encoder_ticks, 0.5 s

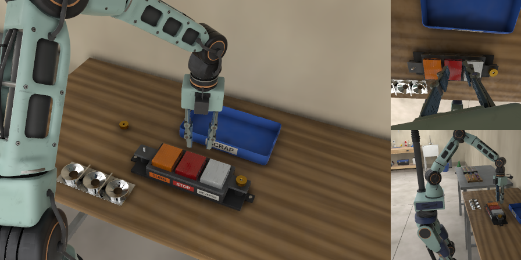R joints -18 35 -39 102 27 53 130, 511 -95 986, 0 0 -100, 30 -95 0, 38. Torso joints 397. Base. Camera -139 -317 1660, 69 25 -68, 38 -93 4
1840,2441,1604,3209,2350,2652,3531,38,397,0,0,2048

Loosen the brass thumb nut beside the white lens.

1942,2530,1496,3196,2477,2671,3832,38,397,0,0,2048
